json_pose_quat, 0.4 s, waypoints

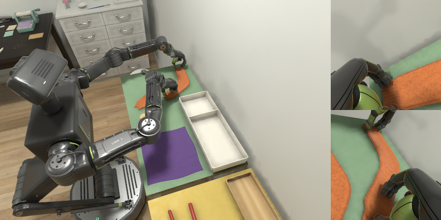R 536 201 808, 4 2 -100, 88 47 5, 36, tips 15 21 124, 23 72 125, 6 72 125, -10 40 66, -21 39 59. L 673 414 808, 0 -1 -100, -99 -14 0, 36, tips 15 -21 124, 23 -72 125, 6 -72 126, -10 -41 66, -22 -40 60. Base. Camera 315 -593 1619, 15 63 -76, 96 -29 -5
{"right": {"position": [0.536, 0.201, 0.808], "rotation": [0.013, 0.513, 0.858, 0.020], "gripper": 0.036, "thumb": [0.015, 0.021, 0.124], "index": [0.023, 0.072, 0.125], "middle": [0.006, 0.072, 0.125], "ring": [-0.010, 0.040, 0.066], "little": [-0.021, 0.039, 0.059]}, "left": {"position": [0.673, 0.414, 0.808], "rotation": [0.004, 0.755, -0.655, 0.003], "gripper": 0.036, "thumb": [0.015, -0.021, 0.124], "index": [0.023, -0.072, 0.125], "middle": [0.006, -0.072, 0.126], "ring": [-0.010, -0.041, 0.066], "little": [-0.022, -0.040, 0.060]}, "base": [0.000, 0.000, 0.000]}

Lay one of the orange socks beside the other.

{"right": {"position": [0.536, 0.201, 0.796], "rotation": [0.013, 0.512, 0.859, 0.020]}, "left": {"position": [0.673, 0.414, 0.796], "rotation": [0.003, 0.760, -0.650, 0.001], "gripper": 0.035, "thumb": [0.015, -0.021, 0.125], "index": [0.023, -0.071, 0.125], "middle": [0.006, -0.072, 0.125], "ring": [-0.010, -0.040, 0.066], "little": [-0.021, -0.039, 0.059]}}
